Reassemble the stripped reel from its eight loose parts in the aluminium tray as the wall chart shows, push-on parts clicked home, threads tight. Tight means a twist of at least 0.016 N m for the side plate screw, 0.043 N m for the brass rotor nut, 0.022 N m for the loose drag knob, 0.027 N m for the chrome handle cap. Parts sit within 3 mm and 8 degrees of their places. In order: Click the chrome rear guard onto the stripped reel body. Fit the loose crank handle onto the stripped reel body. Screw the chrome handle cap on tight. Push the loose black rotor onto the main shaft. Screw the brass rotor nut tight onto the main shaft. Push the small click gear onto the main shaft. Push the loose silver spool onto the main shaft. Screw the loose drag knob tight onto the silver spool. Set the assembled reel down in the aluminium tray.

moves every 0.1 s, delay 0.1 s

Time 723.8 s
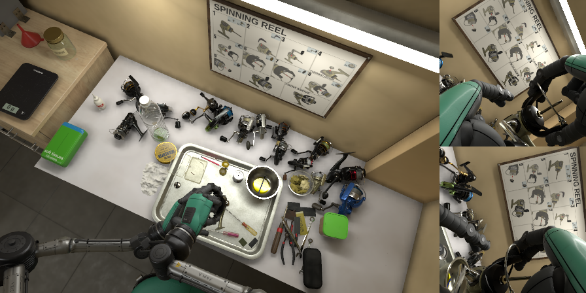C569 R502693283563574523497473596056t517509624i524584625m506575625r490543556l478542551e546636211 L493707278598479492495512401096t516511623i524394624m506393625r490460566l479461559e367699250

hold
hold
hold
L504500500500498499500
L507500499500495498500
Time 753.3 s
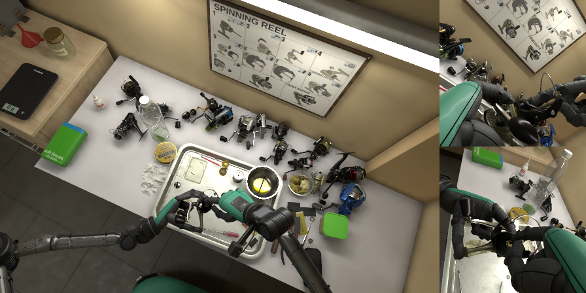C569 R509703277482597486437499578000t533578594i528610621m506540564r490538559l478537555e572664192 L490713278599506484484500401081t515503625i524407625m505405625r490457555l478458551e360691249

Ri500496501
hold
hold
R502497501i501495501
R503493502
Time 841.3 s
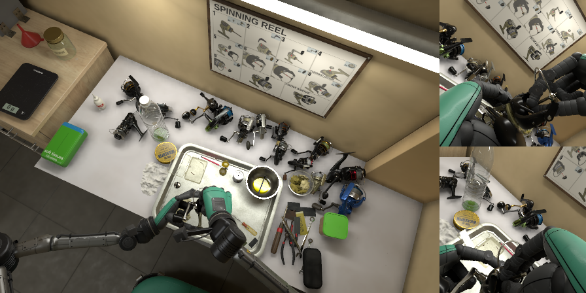C569 R495702285475597506513497599000t514540624i523550624m507554625r490541562l478540556e565671202 L490714278599506484484499401081t514502625i523406626m505405625r490457555l478458551e359691248

R498501500491539502500
R499501500491539502500e475491526
R498501500493531502500
R499501500496517501500
R499501500498506501500 Lt505458496i500526499m500517499
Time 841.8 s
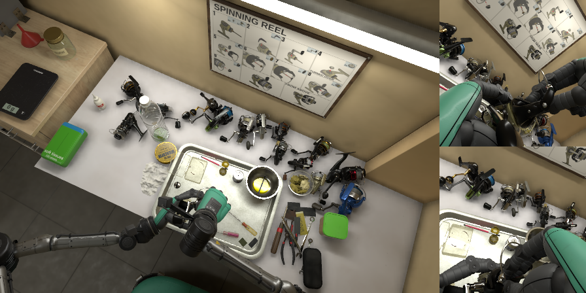C569 R494702285476597507566511575000t514541624i523551624m507555626r490541562l478540556e556668212 L489714278599506484484499401080t511501624i524406626m505406625r490457555l478458551e359691249

hold
Lt508459496i499527499
hold
R499502500498507500500 Lt508459496
R500503500495521502500
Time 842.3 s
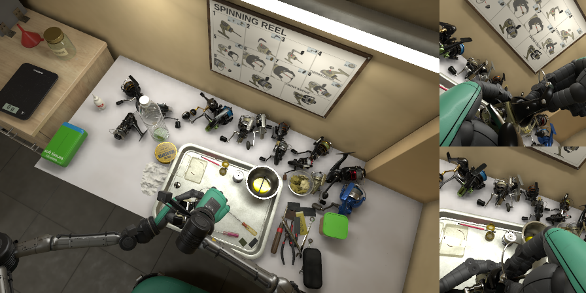C569 R494702285475597506567513573000t514541624i523551624m507555626r490541562l478540556e555668213 L490714278599506484484499401079t513501624i524406625m505407625r490457555l478458551e360691249

R499503500492533503500e476491518
R499503500490539502500e473476518
R500502500492534501500e477471513 Lt508459496i499528499m500511499
R500502499495520501500
R501502499 Li499525500m500509500
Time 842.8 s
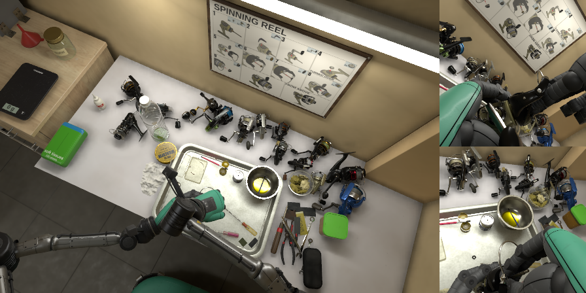C569 R493702285475597507593522528000t513543623i523551624m507554625r490541562l478540556e545660219 L490714278599505484484499401076t514500625i523406625m504411624r490457555l478458551e360691249

Rt503505499i499497500 Li499528499
hold
R500503499500499499500t503508498i499496499m499497499r500500498l501501499
R500503499502493499500t503509497i499495498m499496499l500501498e504493497
R500503499503486499500t503510496i499494497m500495498e509488493
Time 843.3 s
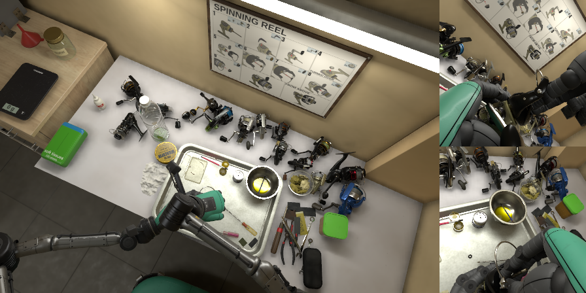C569 R493702285475597506594523527000t514544623i523551625m506551624r490541561l479540555e545659219 L490714278599505484484499401077t515500625i523406625m504411625r490457555l478458551e360691249

R501502498504482499500t503511496r499501498l500500498
R502501498504481498500 Lt505459496
R502500498504481498500t502512495i498494498m499498499l500501499
R501499499504481499500t502513495m499497499r500500499l500501499
R501499499504482499500t502508497i499496499m500500499r500500501l501500501e515499488
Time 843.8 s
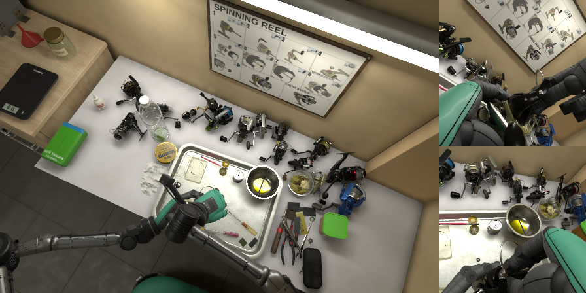C569 R494701285475597506581517556000t515546623i524551625m506548623r490542558l478541553e552657214 L490713278599505484484500401077t515500625i523406625m504411625r490457555l478458551e360691249

R502499499504484499500t501497500i500503500m501507502r500499504l501499504
R503498498504485499500t500489502i501509501m501512503l501498506 Lt503459496
R502498499503486499500t500489502i500509501m500512503
R502498499502490499500t500491501i500509500r500500502
Rt500496500r500500502l500500502
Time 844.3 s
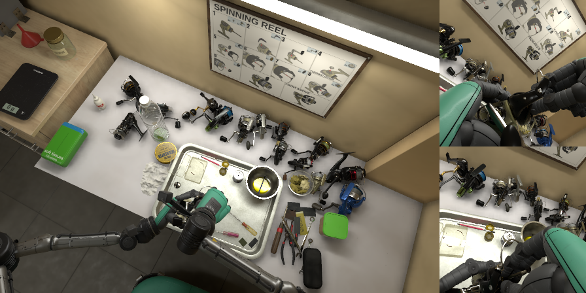C569 R494700285475597506564512576007t515536625i524559626m506559625r490541563l479539558e557657210 L490713278599505484484500401076t515500625i523406625m504411625r490457555l478458551e360691249

Ri500501500r500500502
Ri500499501r500500502
Ri500498500
R501498500501498501500m501500500r500499501
R502495500503493503500
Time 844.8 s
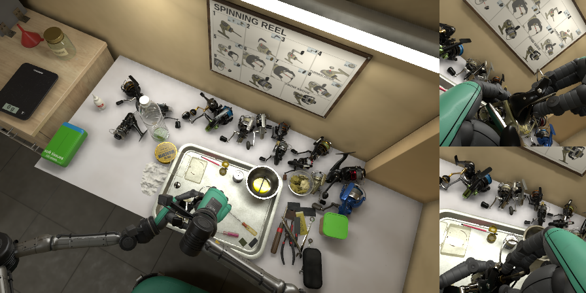C569 R494700285475597506562511578011t515534624i524560625m506561626r490541565l479539560e558657209 L490713278599505484484500401076t515500625i524406625m504411625r490457555l478458551e360691249

R504492500504490505500
R505490500504488506500 Lm501510499
R506490500504488506500
R505491501505488506500
R505490501505487505500
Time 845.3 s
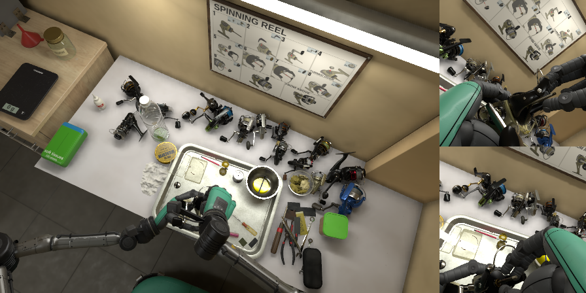C569 R496696285466594507546510588011t515534624i524560625m507561626r490540566l479539560e565660202 L490713278599505484484500401076t515500625i524406625m505411625r490457555l478458551e360691249

R504490499505486502500
R504489499506485500500e509499487
R504490498506484499500
R505489499507484499500
R504489499507484499500
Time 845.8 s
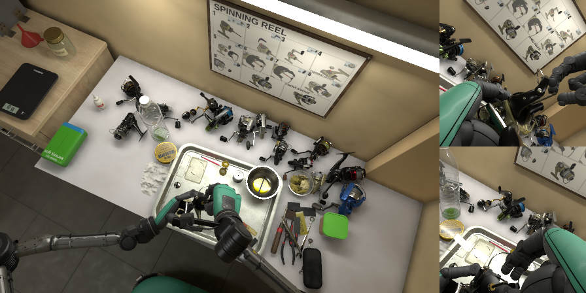C569 R498691285463593507522502598011t515534624i524560625m507561626r490540566l479539560e569661196 L490713278599505484484500401076t515500625i524406625m505411625r490457555l478458551e360691249

R504489499507484499500
R504489499506484499500
R504491499505487499500
R502494499503493500500
hold
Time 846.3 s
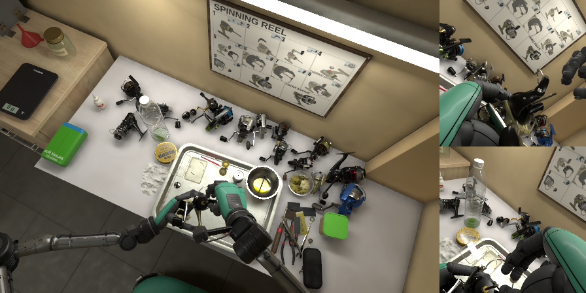C569 R501686284463593508497491600011t515534624i524560625m507561626r490540566l479539560e572663192 L490713278599505484484500401076t515500624i524406625m505411625r490457555l478458551e360691249

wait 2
R500500500
hold
R500501500
R500501499500499500500
hold
Lt505460496i497528499m501509500
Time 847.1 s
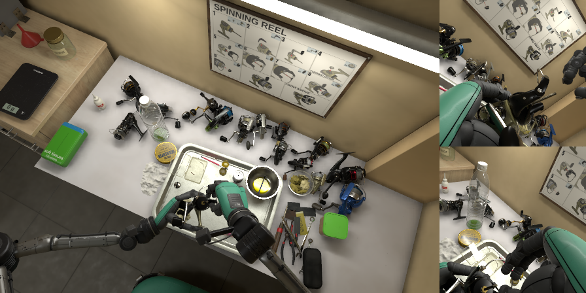C569 R501686284462592507496490599011t515534624i524560625m507561626r490540566l479539560e572663192 L490713278599505484484500401076t515500624i524406625m505411625r490457555l478458551e360691249

hold
hold
Rt500499500i500502501m499499499
Rt500491502i500512503m499495496
R499499500t499475503i497528503m498483477
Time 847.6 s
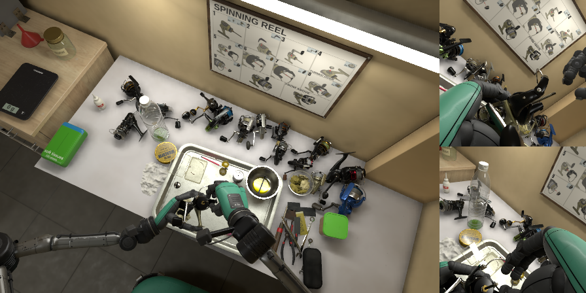C569 R501686284462592507496490599012t515533624i524561626m506560625r490540566l479539560e572663192 L490713278599505484484500401076t516500625i523406625m505411625r490457555l478458551e360691249

Rt500463500i494537499m499484462
Rt501464497i495533496m500491462
Ri494519496m501500473
Rm501501487
Rt500496499m501500494
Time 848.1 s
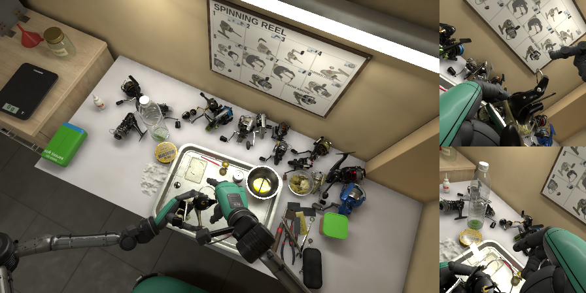C569 R500686284462592507496490599069t515490624i517605624m506544578r490540566l479539560e572663192 L490713278599505484484500401076t516500625i523406625m505411625r490457555l478458551e360691249

hold
Rt499500500i500499500m500500499 Lt503459496
Rt500506501i500494501
R500500499500499500500t500512502i500489501
Rt500511501i500491500
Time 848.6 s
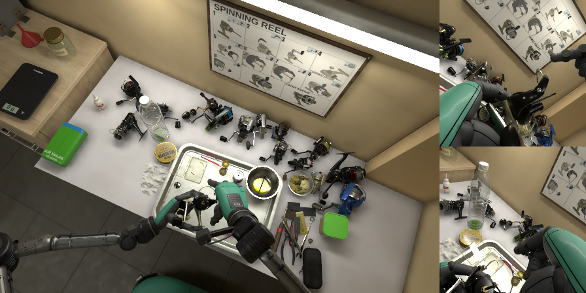C569 R500686284462592507495490599060t515494624i515595627m506544574r490540566l479539560e572663192 L490713278599505484484500401076t515500625i523406625m505411625r490457555l478458551e360691249

R500500500501498500500t500510499
R500500500501498500500t500509494i500493491
R500500500501498500500t500511487i500491486
R500500499501498500500t500512484i500490483
Rt501510487i501491489
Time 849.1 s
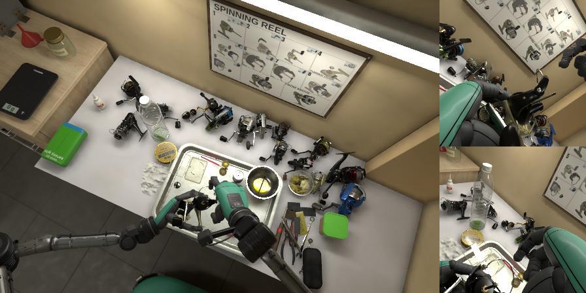C569 R500687284462592507492489599034t516512613i516580613m506544574r490540566l479539560e572664192 L490713278599505484484500401076t515500625i523406625m505411625r490457555l478458551e360691249

R499500499501498500500t501512493i501490495
Rt501510498i501491499
R500500500501498499500t501511500i501489500
Rt501507500i501495500
R500500500500498500500t501505500i501495500
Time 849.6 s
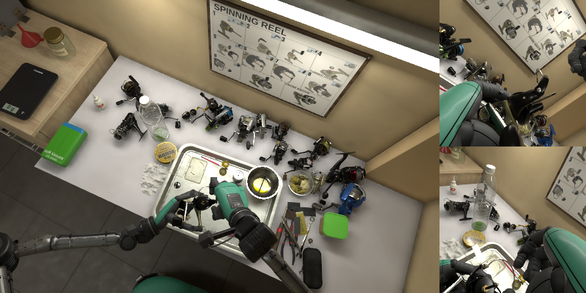C569 R500687284463593507489488599011t517528607i517565608m506544574r490540566l479539560e572664191 L490713278599505484484500401076t515500625i523406625m505411625r490457555l478458551e360691249

R499500499500498500500i500499500
R499500499501498500500t499496499i500496499m500500499l500500499
R499500499501498500500t500498500i500499500m501500500
R500500500501498500500t500499499m500500501
R500500500501498500500t501505498i501496498m500500499r500500499l501500499
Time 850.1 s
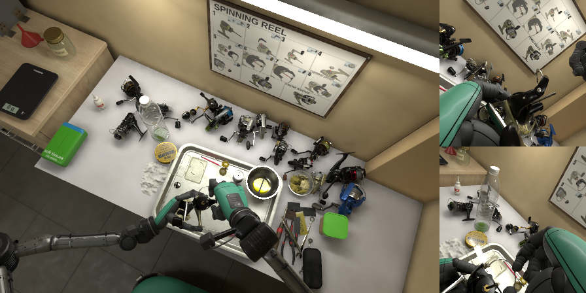C569 R500687284463592507486487598010t517528606i518563608m507543574r490540566l478539559e572665191 L490713278599505484484500401076t515500625i523406625m505411625r490457555l478458551e360691249

Rt500503500i500499500m499500500r500500501l501500500
R500500499501498500500t500502500i500497499r501500500
Rt500499501i500502501m500500501r500500501l500500501 Lt503460496
R500500500501498500500t500500501i500502501
hold
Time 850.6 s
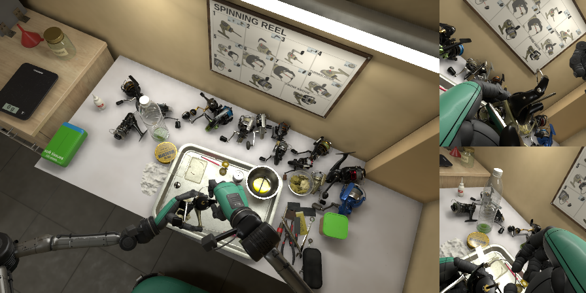C569 R500687284462592507483485597007t518531606i518562608m506543574r490540566l479539560e572666191 L490713278599505484484500401076t515500624i523406625m505411625r490457555l478458551e360691249

R500500500500498500500
R499501499
R498504499
R497505500
R497506500
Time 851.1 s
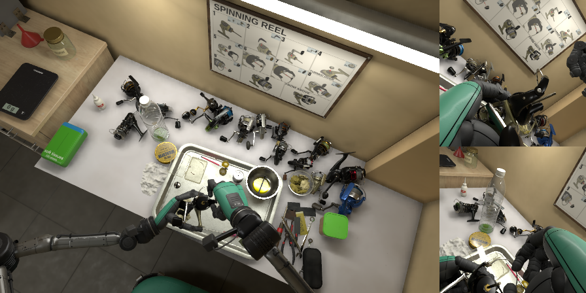C569 R500689284462592507481485597007t518531607i518563608m506543574r490540566l479539560e572666191 L490713278599505484484500401076t515500624i523406625m505411625r490457555l478458551e360691249

R497506500
R497507500
R498505500
hold
hold
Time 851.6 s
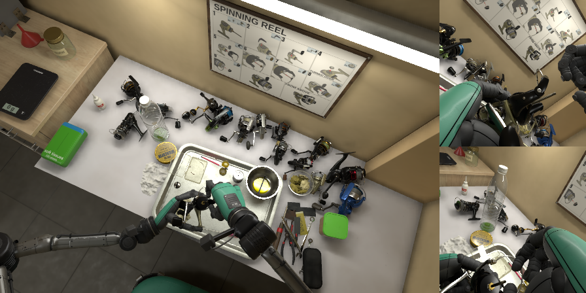C569 R499691285462592507481485597007t518531607i518563608m506543574r490540566l479539560e572667192 L490713278599505484484500401076t515500624i523406625m505411625r490457555l478458551e360691249

hold
hold
hold
R500499500
R500498500
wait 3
R500501499504505500500t500502500i500499500
R500502499507510500500t500503499i500497499m500500499r500500499l500500499
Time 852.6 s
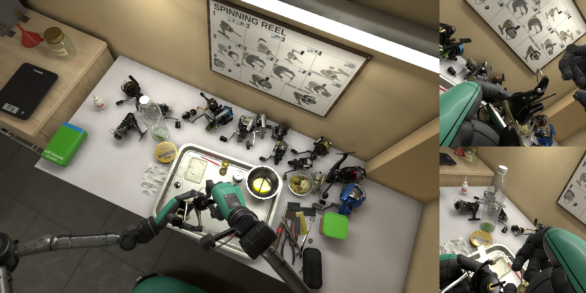C569 R499691285462592507481485597007t518531607i518563608m506543574r490540566l479539560e572667191 L490713278599505484484500401076t515500624i523406625m505411625r490457555l478458551e360691249

R500502498508512500500i500497500m500501500r500500499l501500500e505498491
R499501498508512500500i500498499m500500499
R499502499508513500500t500504498i500496498m500500498r500500498l500500498
R499502499508513500500t500499500i500499500m500500501r500500501l499500500
R499502499508513500500t500501499i500497499m499500500r500500499l500500499
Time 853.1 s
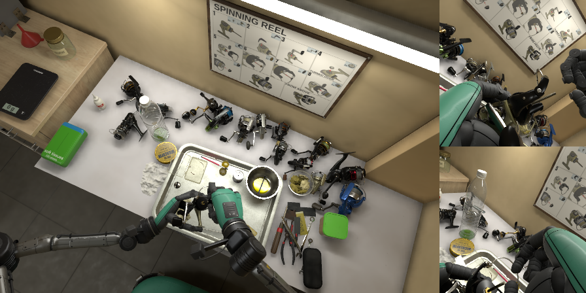C569 R499692285466590528502472596001t518536605i518559607m506544573r490540565l479539558e574668188 L490713278599505484484500401076t515500624i523406625m505411625r490457555l478458551e360691249

R499502499508512500500t500499501i500501501m500500502r500500501l500500501
R497505500
R496510501502503500500
R495513501
R495514500
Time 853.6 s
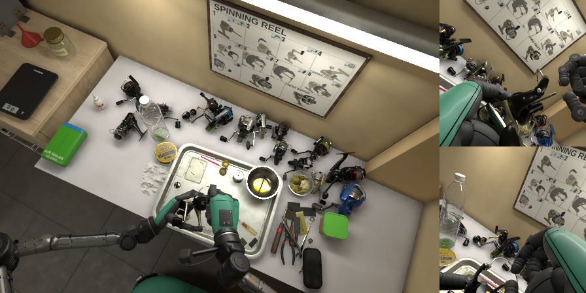C569 R498695286471587539515464592001t518535606i518559608m506543574r490540566l478539559e573672190 L490713278599505484484500401076t515500624i523406625m505411625r490457555l478458551e360691249

R494513500
R494511500e498503503
R497507500
R499502500
hold
